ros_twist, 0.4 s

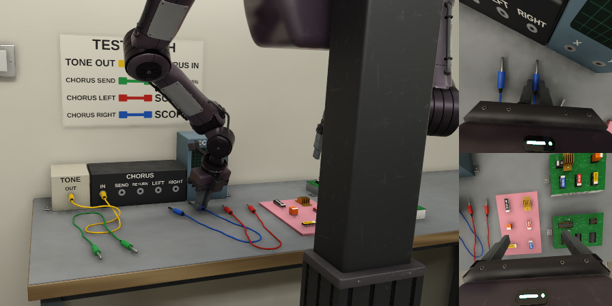R 371 -260 181, 24 0 -97, 0 -100 0, 110. L 512 78 16, 35 13 -93, 37 -93 1, 13. Base. Camera -706 473 440, 91 -36 -21, -36 -93 4

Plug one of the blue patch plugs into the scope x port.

right_twist: {linear: {x: 0.000, y: 0.000, z: 0.000}, angular: {x: 0.00, y: 0.00, z: 0.00}}
right_gripper: {position: 0.110}
left_twist: {linear: {x: 0.002, y: -0.002, z: 0.058}, angular: {x: 0.00, y: 0.00, z: -0.02}}
left_gripper: {position: 0.000}
cmd_vel: {linear: {x: 0.000, y: 0.000}, angular: {z: 0.000}}
